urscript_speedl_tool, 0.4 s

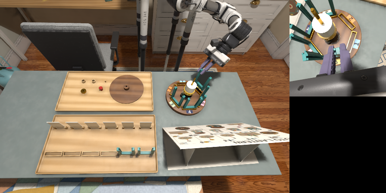R 300 551 480, -51 80 -31, -54 -2 84, 10. Base. Camera 1509, 2 86 51, 100 -2 0

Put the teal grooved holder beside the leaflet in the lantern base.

speedl(in_tool([-0.031, 0.002, 0.039, 0.00, 0.00, 0.00]), a=5)
rq_move(255)
set_base([0.000, 0.000, 0.000])
